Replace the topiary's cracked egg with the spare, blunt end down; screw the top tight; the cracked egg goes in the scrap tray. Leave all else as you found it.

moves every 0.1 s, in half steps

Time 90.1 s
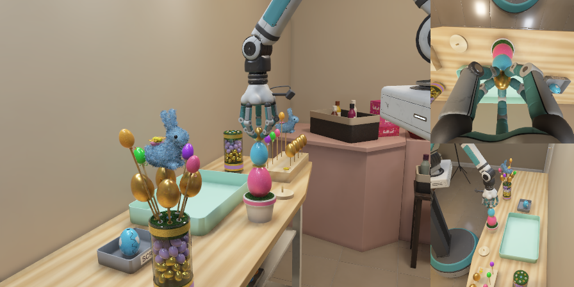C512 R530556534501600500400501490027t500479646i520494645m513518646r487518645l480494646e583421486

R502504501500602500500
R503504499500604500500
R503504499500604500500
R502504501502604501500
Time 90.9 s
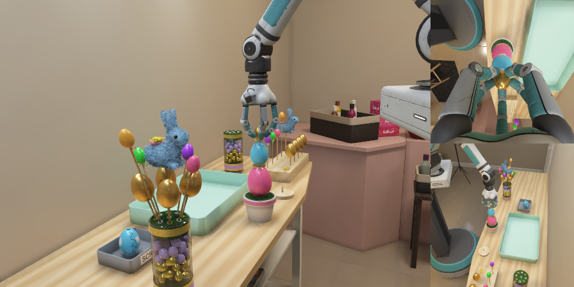C512 R530556534500600499489501599027t500479646i520494645m513518646r487518645l480494646e583421486

R504504500500604500500
R503504499500604500500i482506489r514484488
R503504499500604500500
R504504500500602500500
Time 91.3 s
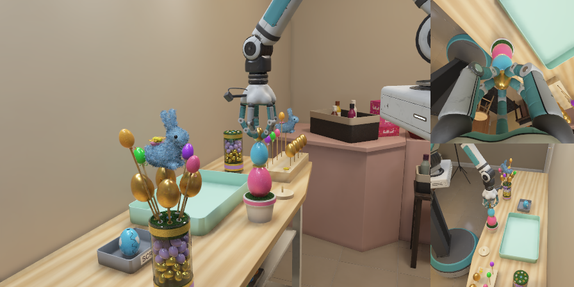C512 R530556534500600499563501578027t500479646i520494645m513518646r487518645l480494646e583421486

R504504500500602500500
R504504502500600500500
R502504501501586498500
R503504499501566498500
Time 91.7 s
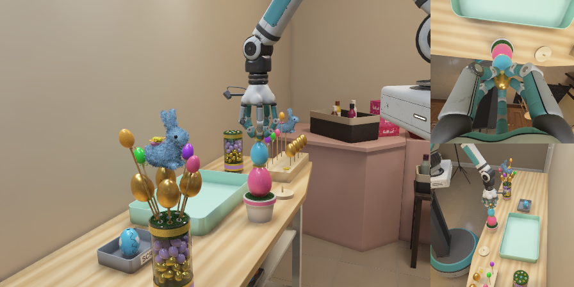C512 R530556534500600500598500521027t500479646i520494645m513518646r487518645l479494646e583421486

R503504499500538500500
hold
hold
Rt500510495i486504493m489487492r511487492l517505491
R504504500500498500500t500504499i495502498m496495498r504495498l506502498
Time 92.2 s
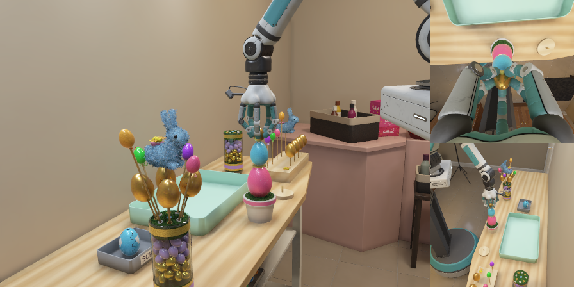C512 R530556534499600500599501510027t500479646i520494645m513518646r487518645l479494646e583421486

Rt500499500i501500500m500501500r500501500l499500500
hold
Rt500499499m501501499r500501499
R504504502500494500500i501500500m501501500l500500499
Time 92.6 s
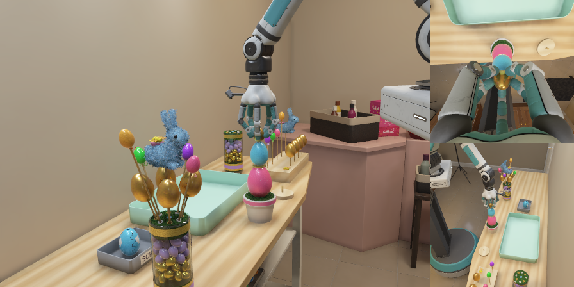C512 R530557534499600500599501511031t500477646i521493645m513519646r485519646l477493647e583421486

R504502502500466500500t500498500i503499500m502502500r499502500l498499500
R503500499500432500500t500495500i506498500m503504500r497505500l495498499
R503500499500412500500t500493501i506498501m503504501r497506501l494498500
R503500499500404500500t500495501i504498501r498504501
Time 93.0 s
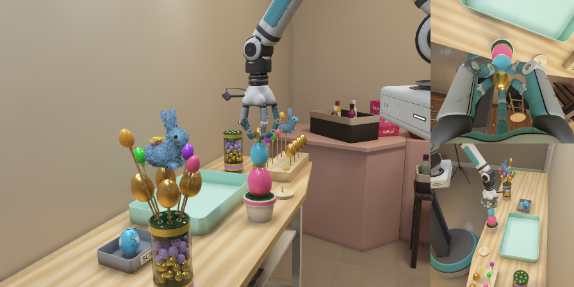C512 R530557534500600499585501553040t500472646i526492645m516522646r483523646l473491646e583421486

R503498499500400500500t500498501r500501501l498500501
R503498499500398500500
R503498499500398500500t500501500
R503498499500398500500l501500500
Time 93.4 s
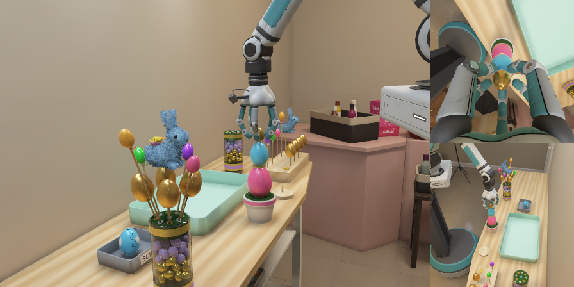C512 R530557534500600499524501597043t500470647i527491646m517524647r483524647l471491647e583421487

R502498501500398500500
R503498499500398500500
R503498499500400500500
R501498498500400500500
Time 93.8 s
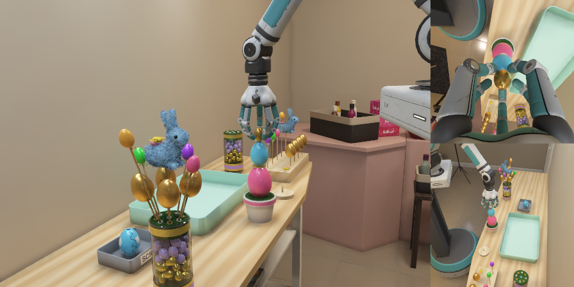C512 R530557534501600500449501586043t500471647i527491646m517524647r483524647l472491647e582421486

R501500498500398500500
R503500499500398500500
R503498499500398500500
R503498499500400500500
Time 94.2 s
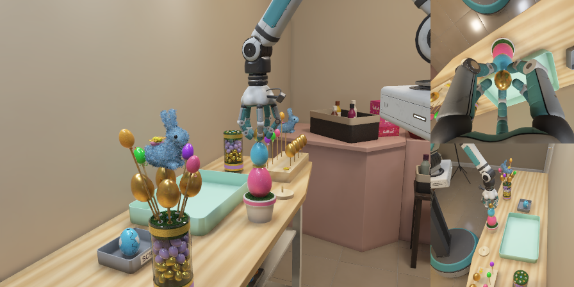C512 R530557534501600500403501525043t500471647i527491646m517524647r483524647l472491647e582421486

R503498499500400500500
R503498499500398500500
R502498501500398500500
R503498499500398500500
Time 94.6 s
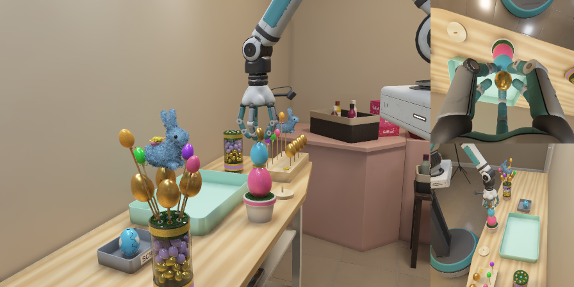C512 R530557534501600500409501459043t500471647i527491646m517524647r483524647l472491647e582421486

R503498499500398500500
R501498498500400500500
R501498498500400500500
R503498499500398500500
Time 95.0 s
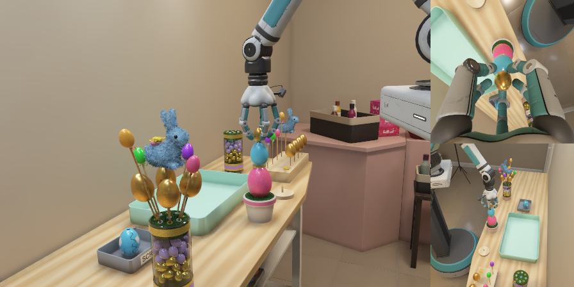C512 R530557534500600500473501404043t500471647i527491646m517524647r483524647l472491647e582421486

R503498499500398500500
R503498499499402502500
R503498499499416502500
R502498501500436500500
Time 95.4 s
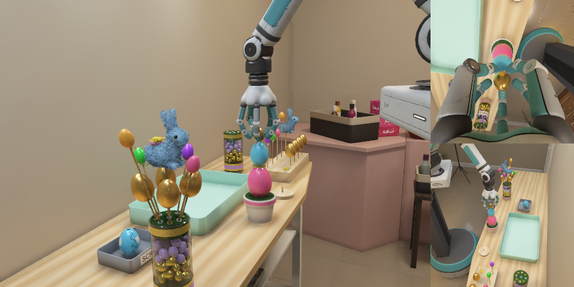C512 R530557534500600500543500410043t500471647i527491646m517524647r483524647l472491647e583421486

R502500501500462500500
R503500499500484500500
hold
hold
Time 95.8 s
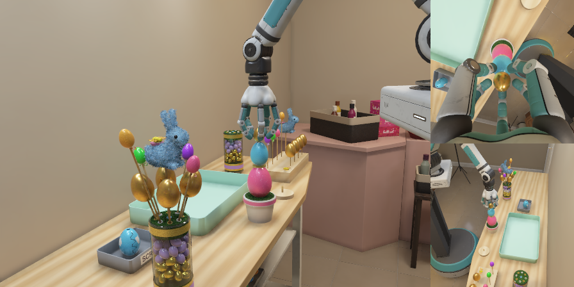C512 R530557534500600500559500419043t500471647i527491646m517524647r483524647l472491647e583421486

hold
R501494498t500503500i499500501m499498500r501498500l502501500
R500490496500502500500t500506500i496501501m497496500r503496500l505502500
Rr503496500
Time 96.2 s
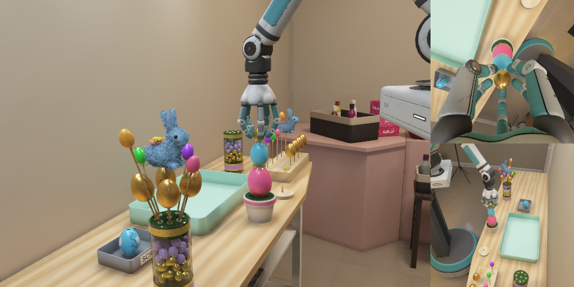C512 R530556534500600500558500419039t500473647i527491647m516522647r484523647l473491647e583421486

Rt500506500i494502500m497496500r503496500l505502500
R503498499t500506500i494502500m497496500r503495500l505502500
Rt500501500i494502500m497495500l505502500
Rt500500499i498501499m500499499l503501499
Rt500508496i491503495m494492495r505493495l509502495
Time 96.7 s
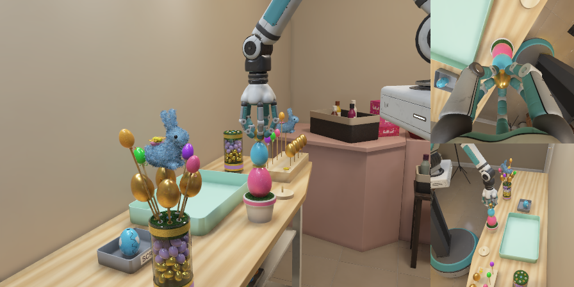C512 R530556533500600500558500419030t500477648i521493648m514519648r486519648l478493648e583421486

R503502499t500515492i483506489m490486490r510486490l517505490
R503504499502506501500t500517492i480507488m488483489r512484489l519506489
R503504499502536501500t500514493i483506490m490486491r510487491l517505491
R503502499500568500500t500515493i481506490m488484490r511485490l519505490
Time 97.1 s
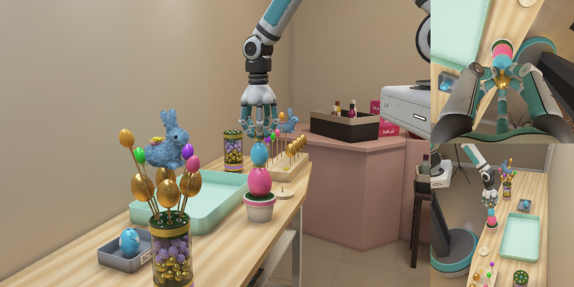C512 R530556533500600501548501412027t500479646i520493646m513518646r487518646l479494646e583421486

R503502499500588500500t500516492i479507488m487482488r513483488l521505488
R503502499500598500500t500517491i478507487l522506487
R503502499500602500500
R503502499500604500500
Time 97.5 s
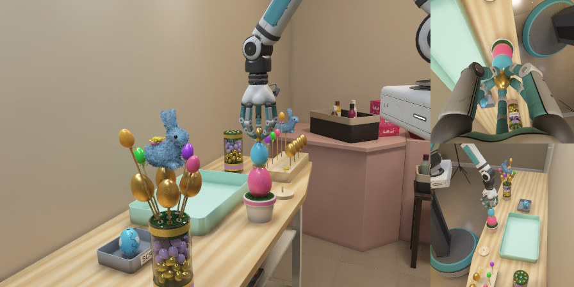C512 R530556534500600501479501402027t500479646i520493646m513518646r487518646l479494646e583421486

R501502498500604500500
R501502498500604500500
R503502499500604500500
R503502499500604500500
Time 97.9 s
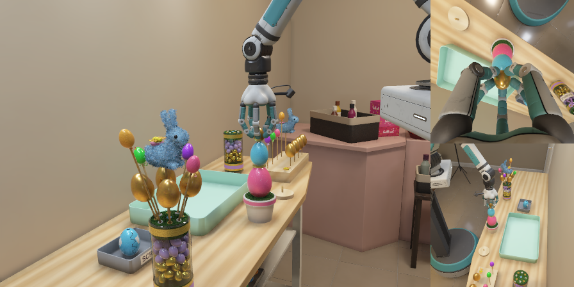C512 R530556533501600500422501438027t500479646i520493646m513518646r487518646l479494646e583421486

R501502498500602500500
R501502498500602500500
R503502499500604500500
R503502499500604500500i479508487m486482487r513482487l522505487
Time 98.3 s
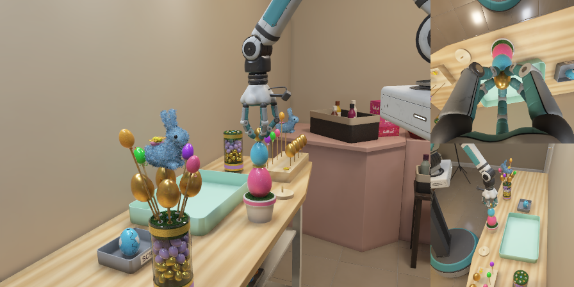C512 R530556533501600500402501520027t500479646i520493646m513518646r488518646l479494646e583421486

R503502499500604500500
R503502499500604500500
R503502499500604500500
R503502499500604500500
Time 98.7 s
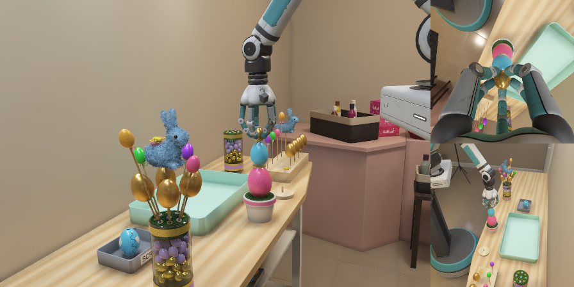C512 R530556533501600500445501584027t500479646i520493646m513518646r487518646l479494646e583421486

R503502499500602500500
R503502499500602500500
R503502499500604500500
R503502499500604500500
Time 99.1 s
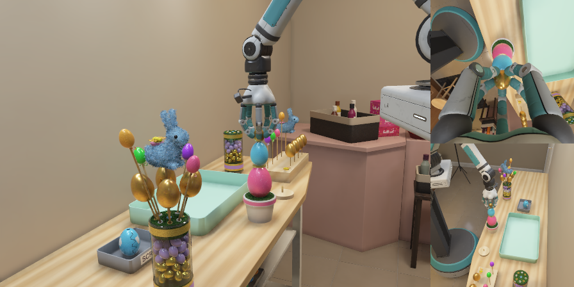C512 R530557533500600499520501598027t500479646i520493646m513518646r487518646l479494646e583421486

R503502499500604500500
R503502499500604500500
R503502499500604500500
R503502499500600500500
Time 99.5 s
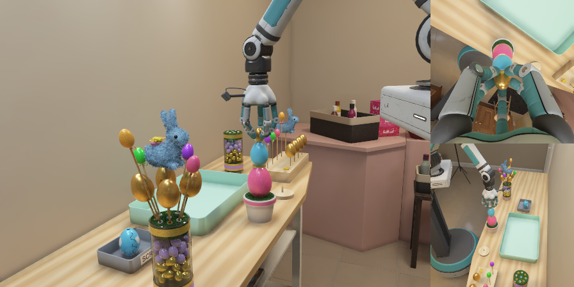C512 R530557533500600499583501555027t500479646i520493646m513518646r487518646l479494646e583421486

R503502499500586500500
R503502499500566500500
R503502499500538500500i479507487m486482488l522504487
hold
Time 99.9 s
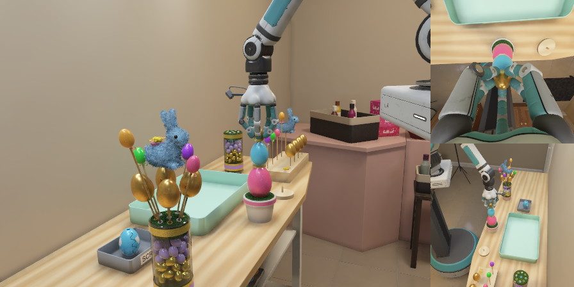C512 R530557533499600500599501511027t500479646i520493646m513518646r487518646l479494646e583421486

hold
Rt500513494i484505491m489486491r511487491l517503491
R503500499500498500500t500504498i494502497m496495497r504495497l506501497
Rt500499500i501500500m501500500r500501500l499500500
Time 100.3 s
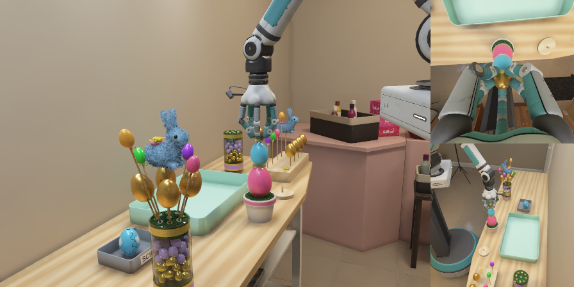C512 R530556533499600500600501509028t500478647i521493646m513518646r487518646l479493646e583421486

R503502499
Rt500499500m500501500r500501500
R503502499500494500500i501500500m500501500l499500500
R503502499500464500500t500497500i502499500m501502500r498502500l497499500
R503500499500432500500t500493500i507498500m504505500r496505500l494498500
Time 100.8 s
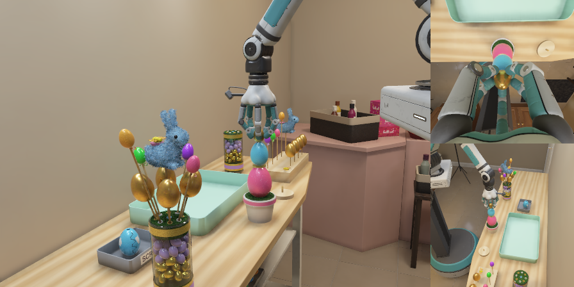C512 R530557533499600499598501521033t500476647i523493647m514520647r486520646l477493646e583421486

R503498499500412500500t500493499i507498499m504505500r496506500
R503498499502404501500t500496500i504499500m502503500r498503500
R503498499502400501500l499499500
R503498499500398500500t500501500
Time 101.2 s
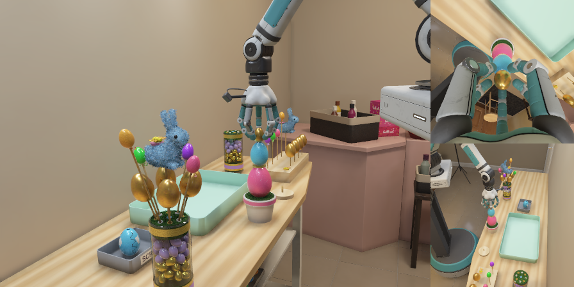C512 R530557533500600500560500580044t500470647i528491646m517524647r483524646l472491646e583421486

R500498500500398500500
R500498500500398500500
R503498499500398500500
R503498499500398500500
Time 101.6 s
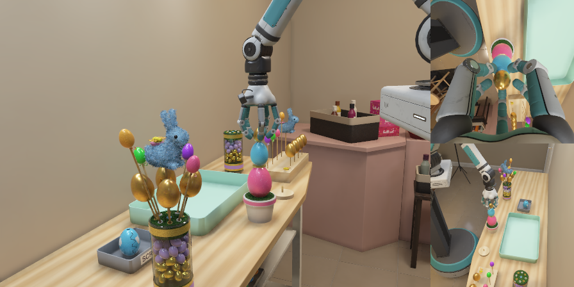C512 R530557533500600500486500599043t500470647i528491647m517524647r483524646l472491646e583421486

R503498499500398500500
R503498499500398500500
R503500499500398500500
R503500499500398500500
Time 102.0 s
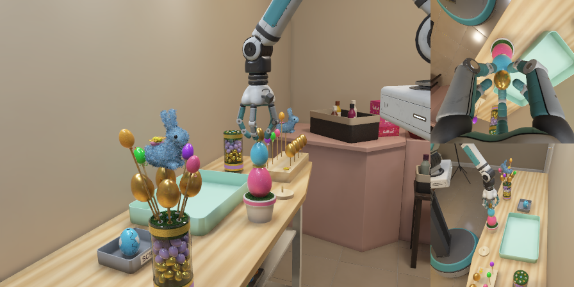C512 R530557533500600500420500560043t500470647i528491647m517524647r483524646l472491646e583421486

R503498499500398500500
R503498499500398500500
R503498499500400500500
R501498498500400500500
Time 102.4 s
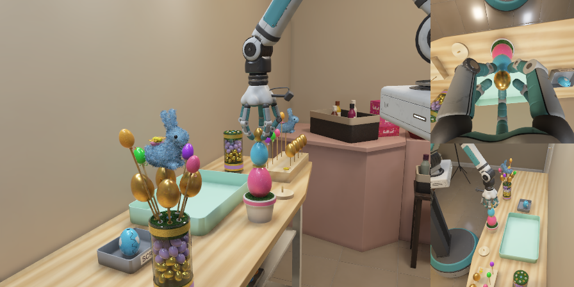C512 R530557533500600500401500487043t500470647i528491647m517524647r483524646l472491646e583421486

R501498498500398500500
R503498499500398500500
R503498499500398500500
R503498499500398500500
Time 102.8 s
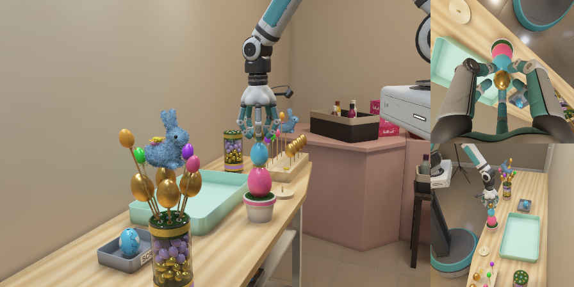C512 R530557533501600500438500421043t500470647i528491647m517524647r483524646l472491646e582421486

R502498501500398500500
R502498501500398500500
R503498499499398502500
R503498499499402502500
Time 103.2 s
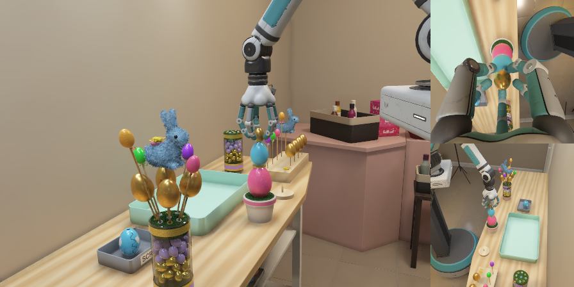C512 R530557533500600500512500401043t500470647i528491647m517524647r483524646l472491646e583421486

R503498499502416501500
R503498499502434501500
R501498498500462500500
R503498499500486500500
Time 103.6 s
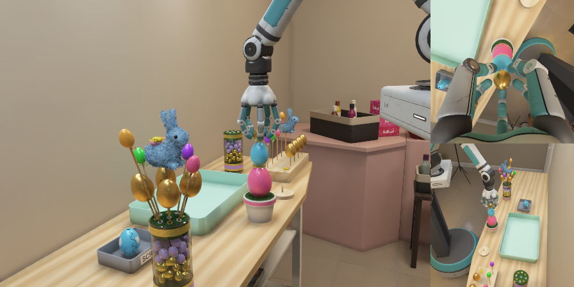C512 R530557533500600500558500418043t500470647i528491647m517524647r483524646l472491646e583421486

hold
hold
hold
R502496501t500503500i497501500m498497500r502498500l503501500
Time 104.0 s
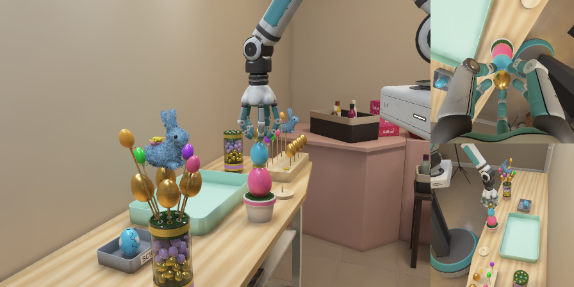C512 R530557533500600500559500419043t500471647i528491647m517524647r483524646l472491646e583421486

R502494501500502500500t500505500i495501500m497496500r502496500l504501500
Rt500505500i495502500r502496500l504501500
Rt500505500i495502500m497496500r503496500l505501500
Rt500505500i495502500m497496500r503497500l505502500
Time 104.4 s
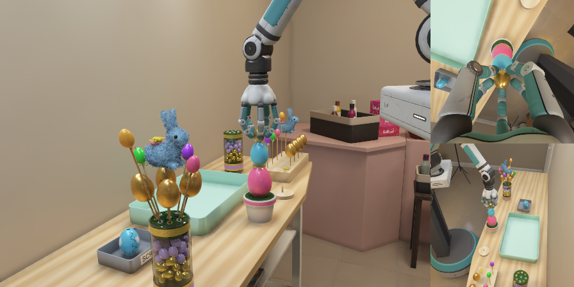C512 R530556534500600500558500419032t500477647i523493647m514520647r485520646l477492647e583421486

Rt500505500i495502500m497496500r503497500
Rt500500499i495502500m500499500r501500500l500500499
R503500499t500504498i494502497m496495497r503495497l506502497
R503504499t500510495i486504492m491487492r508488493l515505493
R501506498500506500500t500512494i484505490m490486491r510486491l517505491
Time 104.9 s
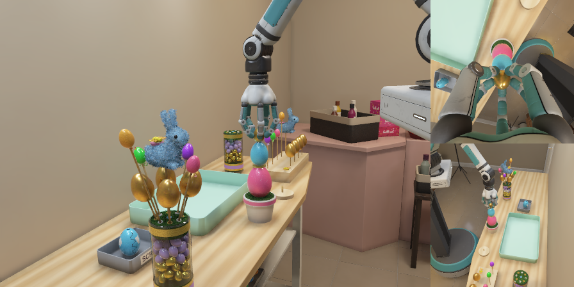C512 R530556534500600500558500419029t500478646i520494647m513518646r486518646l478493646e583421486

R501504498500536500500t500512494m490485491r510486491l518505491
R503504499500568500500t500513493i482506489m489484489r511485490l519505489
R503504499500588500500t500514492i480506488m487482488r512483489l521506488
R501504498500598500500t500515492i479507487m486482487r513482488l522506487
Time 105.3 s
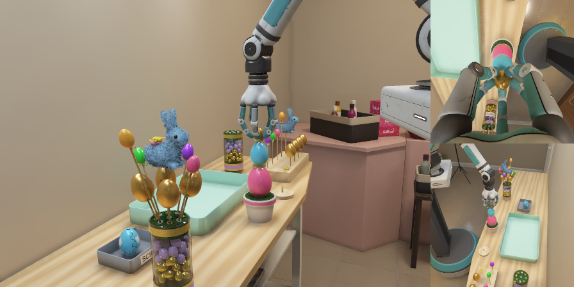C512 R530557534500600501527500404027t500479646i520494646m513518646r487518646l479493646e583421486

R501502498500602500500
R503502499500604500500
R502502501500604500500
R500502500500604500500
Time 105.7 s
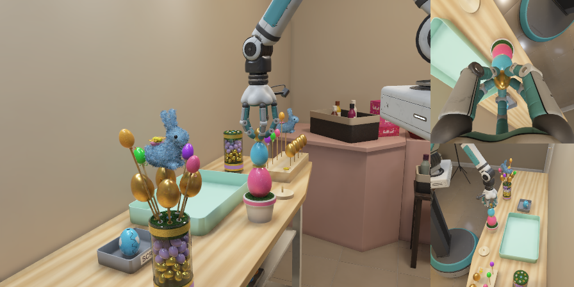C512 R530557533500600500444501417027t500479646i520494646m513518646r487518646l479494646e583421486

R500502500500604500500
R503502499500604500500
R503502499500604500500
R502502501500604500500
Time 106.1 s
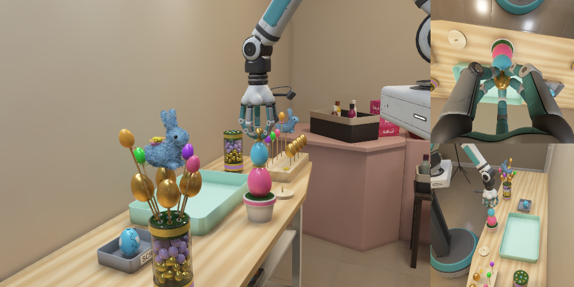C512 R530557533501600500402501482027t500479646i520494646m513518646r487518646l479494646e582421486

R502502501500604500500
R502502501500604500500
R503502499500604500500
R503502499500604500500
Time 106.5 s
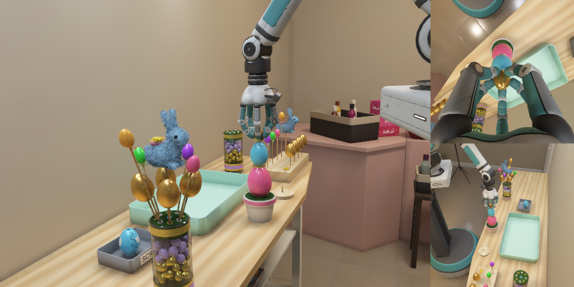C512 R530557533501600500412501548027t500479646i520494646m513518646r487518646l479493646e582421486

R503502499500604500500
R502502501500604500500
R504502502500604500500r512482488l522505488
R504502500500604500500
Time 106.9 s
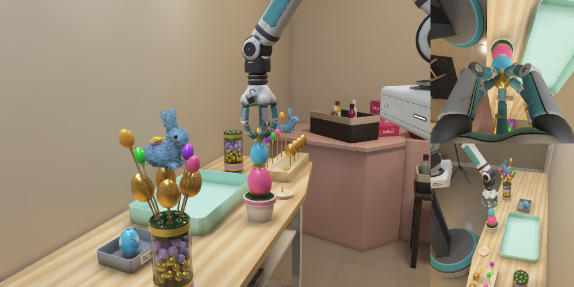C512 R530557533500600499482501598027t500479646i520494646m513518646r487518646l479493646e582421486

R503502499500604500500
R503502499500604500500
R504502500500604500500
R504502500500604500500
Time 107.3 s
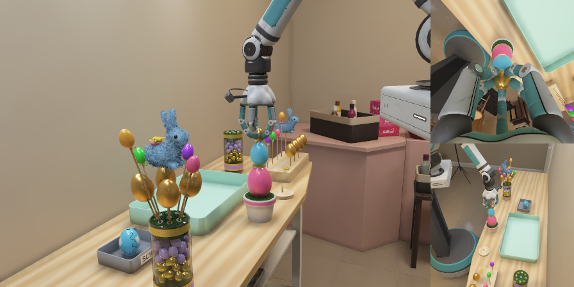C512 R530557533500600499556501583027t500479646i519494646m512518646r487518646l479493646e583421486

R504502500500604500500
R504502500500600500500
R503502499500586500500
R503502499500566500500
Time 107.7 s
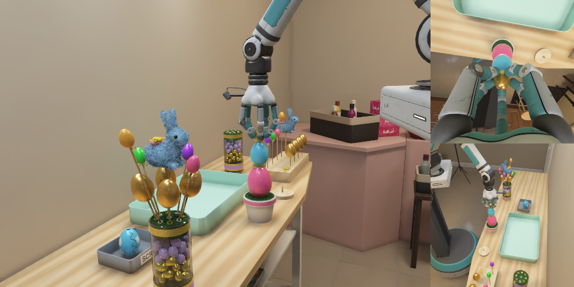C512 R530557534499600499597501524027t500479646i519494646m512518646r487518646l479493646e583421486

R503502499500538500500
hold
hold
Rt500511494i484505491m490486491r510487491l517504491
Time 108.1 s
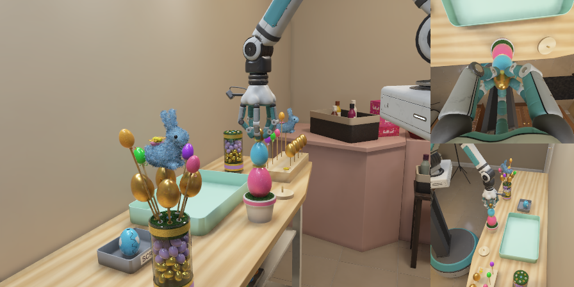C512 R530557534499600499600501508027t500479646i519494646m512518646r487518646l479493646e583421486

R503502499500498500500t500504499i494502498m496495498r504495498l506501498
Rt500499500i501500500m500501500r499500500l499500500
hold
Rt500499499m501500499r500501499
R504502497500494500500i501500500m501500500r500501500l500500499
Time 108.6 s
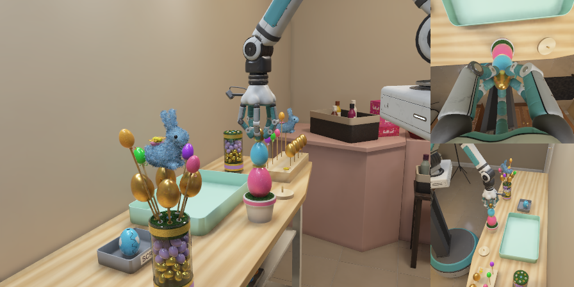C512 R530557534499600499600501509031t500477646i521494646m513520646r485519646l477493646e583421486

R504502497500466500500t500497500i503499500m502502500r499502500l498499500
R503500499500432500500t500494500i507497500m504505500r497505500l495498500
R503500499500412500500t500493500i507497499m504505500r497505500l495498500
R503498499502402501500t500496500i505498500m502503500r498503500l497499500
